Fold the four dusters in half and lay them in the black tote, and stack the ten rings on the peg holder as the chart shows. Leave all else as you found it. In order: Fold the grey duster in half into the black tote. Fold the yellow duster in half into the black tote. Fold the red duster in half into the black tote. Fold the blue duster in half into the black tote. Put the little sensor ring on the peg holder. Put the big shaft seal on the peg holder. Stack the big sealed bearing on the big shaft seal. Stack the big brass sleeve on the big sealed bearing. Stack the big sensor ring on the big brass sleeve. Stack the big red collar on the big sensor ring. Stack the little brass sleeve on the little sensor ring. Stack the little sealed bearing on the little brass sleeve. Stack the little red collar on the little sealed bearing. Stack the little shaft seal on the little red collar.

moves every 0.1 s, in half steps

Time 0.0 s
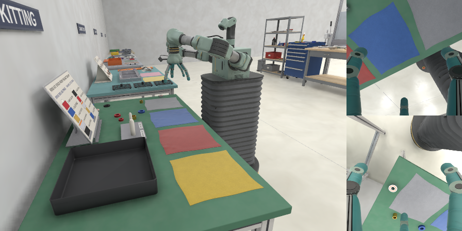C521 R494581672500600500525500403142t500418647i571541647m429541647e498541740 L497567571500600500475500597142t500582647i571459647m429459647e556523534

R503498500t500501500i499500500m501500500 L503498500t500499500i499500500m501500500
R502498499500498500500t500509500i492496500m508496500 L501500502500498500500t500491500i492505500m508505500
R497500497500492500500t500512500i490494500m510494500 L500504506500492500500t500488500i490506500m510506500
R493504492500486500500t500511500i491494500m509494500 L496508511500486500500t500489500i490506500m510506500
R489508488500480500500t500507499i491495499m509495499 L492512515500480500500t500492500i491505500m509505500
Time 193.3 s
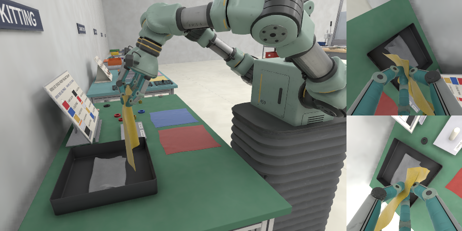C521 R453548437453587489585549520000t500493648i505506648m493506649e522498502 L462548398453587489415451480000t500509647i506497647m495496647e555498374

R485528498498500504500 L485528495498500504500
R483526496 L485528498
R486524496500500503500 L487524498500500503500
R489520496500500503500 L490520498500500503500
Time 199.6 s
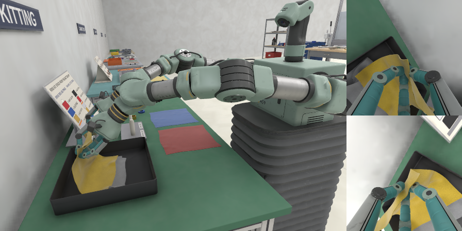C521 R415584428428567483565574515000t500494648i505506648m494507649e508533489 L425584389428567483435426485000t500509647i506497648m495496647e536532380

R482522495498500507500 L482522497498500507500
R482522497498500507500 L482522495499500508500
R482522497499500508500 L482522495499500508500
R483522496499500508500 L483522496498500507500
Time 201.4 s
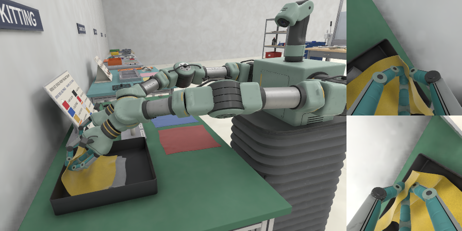C521 R407593426422560481558580514000t500494648i505506648m494507649e508545482 L417593387423561481441420486000t500509647i506497648m495496647e532545387

hold
L508498501
hold
hold
R508496503
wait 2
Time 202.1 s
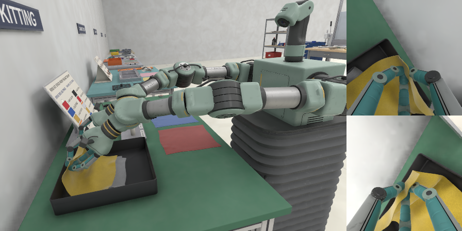C521 R407593426422560481558580514000t500494648i505506648m494507649e508545482 L417593387423561481441420486000t500509647i506497648m495496647e532545386

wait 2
R508502503 L507500502
R508506503500500497500 L507506502
R510512505 L507512505
R512516505500500497500 L507516505502500499500
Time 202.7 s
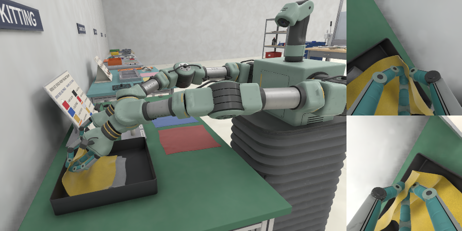C521 R408595427423561481559579514000t500494648i505506648m494507649e508546482 L417594387423561482441421486000t500509647i506497648m495496647e532546387

R515520508502500496500 L508520503502502496500
R518522508500500494500 L512522505502502496500
R521522509502500493500 L517524507500500494500
R525520507502500493500 L521522506502500493500
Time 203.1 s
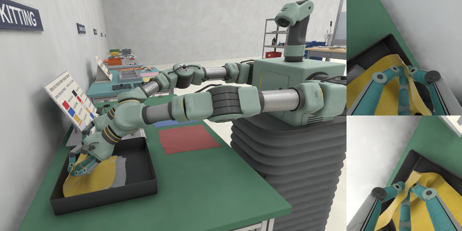C521 R410599428425564482562577515000t500494648i505506648m494507649e507546484 L417599388424563483439422486000t500509647i506497648m495496647e531549387

R528518508502500493500 L525520507502500490500
R529516509502502490500 L531516505503500492500
R529516509502502490500 L532514506502500493500
R529516506502500490500 L534514505501500492500
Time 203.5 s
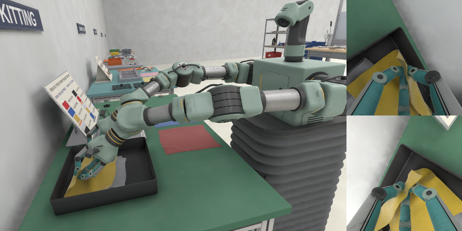C521 R414603429429568483566573515000t500494648i505506648m494507649e506545486 L421603389428567484435426484000t500509647i506497647m495496647e532547385

R529516506502500490500 L532516506502500490500
R531516508502500490500 L531516508502500490500
R529514509502500490500 L529516506502500490500
R529514509502500490500 L531514505502500490500
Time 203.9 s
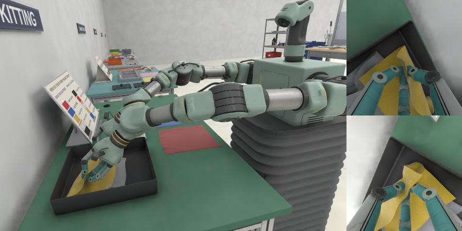C521 R419607430433573484571569516000t500494648i505506648m494507649e506544488 L426607390432572484430430484000t500509647i506497647m495496647e533546382

R528512508502500493500 L529512506503500492500
R529512506502500493500 L531512508502500493500
R529512506502500493500 L529514506501500492500
R528514508502500490500 L529514506502500490500
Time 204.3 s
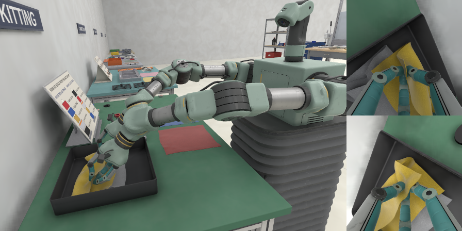C521 R423610431437576485574565517000t500494648i505506648m494507649e506543491 L431610391436575485427434483000t500509647i506497647m495496647e534544380

R528514508502500490500 L529512506503500492500
R527514506502500490500 L528512508503500492500
R525512505502500493500 L525510505502500493500
R522508504502500493500 L522508504500500494500
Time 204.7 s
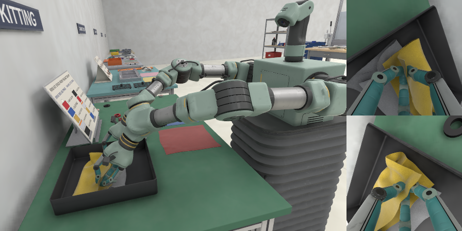C521 R428613432441580486578560518000t500493648i505506648m494507649e505542492 L435613392440579487423439482000t500509647i506497647m495496647e534543378

R518506505e500502494 L518506503500500494500
R512502505500500497500 L514504504e497506508
R508500503 Le498504510
hold
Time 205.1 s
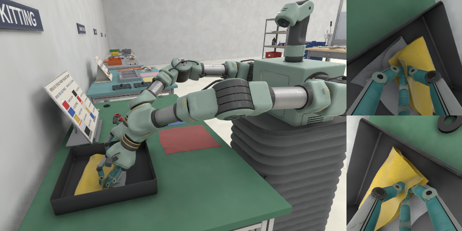C521 R430614432443581486579559518000t500493648i505506648m494506649e506541492 L437615392442581487422441482000t500509647i506497647m495496647e534542378

R504498502
hold
hold
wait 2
R502496499 L503498500
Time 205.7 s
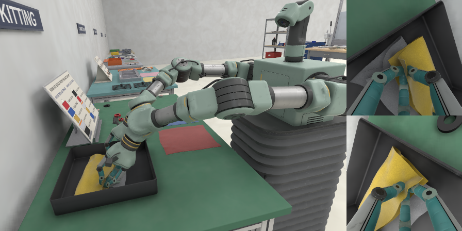C521 R430615433443581486579559518000t500493648i505506648m493506649e506541492 L437615392442581487422441482000t500509647i506497647m495496647e534542378

hold
L503498500
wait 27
Rt500516490i483487486m520486485 Lt500485491i482510486m517511487
Rt500501496i498496494m505495493 Lt500499496i497502494m502502494
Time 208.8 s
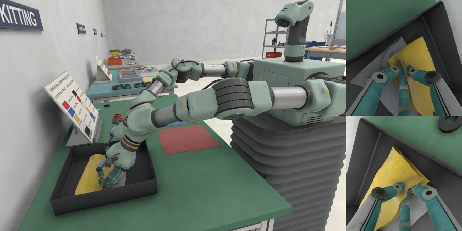C521 R429615432443581486579559518000t500493648i505506648m493506649e506541492 L437615392442581487422441482000t500509647i506497647m495496647e534542378

Rt500485498i513505498m489504497 Lt500513499i512493499m487493499
Rt500482499i518507500m484507499 Lt500516500i517490500m482490500
Rt500481500i518508502m483508501 Lt500516501i517490502m482490502
Rt500491500i510505501m490505501 Lt500507500i510495501m490495501
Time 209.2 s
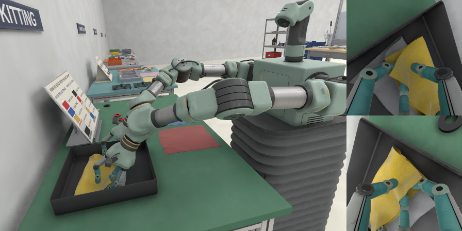C521 R429615432443581486579559518031t500476646i520511646m480511646e506541492 L437615392442581487422441482031t500525647i520489646m480488646e534542378

Rt500498500i503502500m496502500 Lt500502500i504498500
Lm499500500
R504496502 L504496502
L504494502m501500500
R504494502
